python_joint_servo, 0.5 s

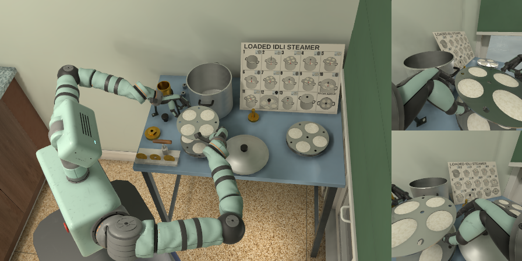R joints 73 40 -68 98 62 -42 99, 536 65 153, -12 70 -71, 98 18 2, 29, tips 13 10 105, 13 67 105, 5 37 62. L joints 46 85 -53 122 54 -31 109, 503 225 154, 16 -68 -71, -98 -21 -2, 28, tips 13 -11 104, 13 -68 105, 5 -36 62. Torso joints 249. Base. Camera 99 -801 1412, 25 57 -78, 85 -52 -12
right.servo_j([1.282, 0.699, -1.179, 1.703, 1.079, -0.734, 1.734])
right.gripper.move(0.029)
right.move_thumb(0.013, 0.010, 0.105)
right.move_index(0.013, 0.067, 0.105)
right.move_middle(0.005, 0.037, 0.062)
left.servo_j([0.811, 1.490, -0.923, 2.122, 0.937, -0.532, 1.894])
left.gripper.move(0.028)
left.move_thumb(0.013, -0.011, 0.104)
left.move_index(0.013, -0.068, 0.105)
left.move_middle(0.005, -0.036, 0.062)
torso.move(0.249)
base.move(0.000, 0.000, 0.000)

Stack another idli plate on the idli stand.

right.servo_j([1.226, 0.674, -1.185, 1.671, 1.019, -0.693, 1.707])
right.gripper.move(0.028)
right.move_thumb(0.013, 0.012, 0.104)
right.move_index(0.013, 0.068, 0.105)
right.move_middle(0.005, 0.037, 0.063)
left.servo_j([0.737, 1.431, -0.907, 2.090, 0.838, -0.519, 1.909])
left.move_thumb(0.014, -0.012, 0.105)
left.move_index(0.013, -0.067, 0.105)
